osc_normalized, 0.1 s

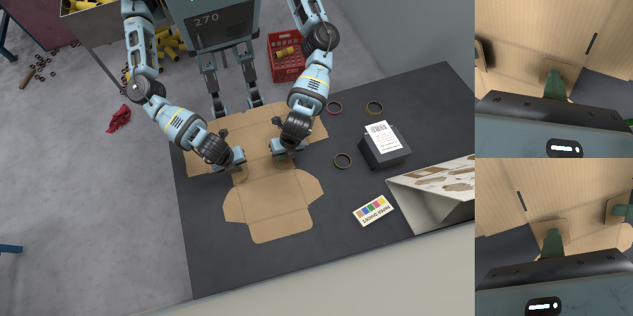R 617 -88 834, 0 26 -96, 1 96 26, 0. L 620 69 821, 0 -21 -98, -1 98 -21, 0. Base. Camera 985 -79 1692, -43 -1 -90, 25 96 -12

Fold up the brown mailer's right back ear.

[0.001, 0.014, -0.034, -0.024, 0.000, 0.001, 1.00, 0.000, 0.000, 0.000, 0.000, 0.000, 0.000, 1.00, 0.000, 0.000, 0.000]
